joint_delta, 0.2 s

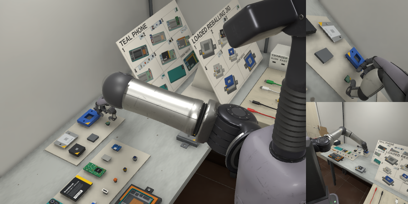R joints 108 38 -65 86 -64 45 90, 254 -665 35, 0 0 -100, 57 -82 0, 14, tips 14 21 90, 15 58 91, 5 36 62, -8 34 55. Torso joints 790. Base. Camera 454 375 900, -27 -74 -61, -92 38 -6

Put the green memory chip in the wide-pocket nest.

R485511522493518491482501t500500500i500500500m500500500r500500499 B500500500
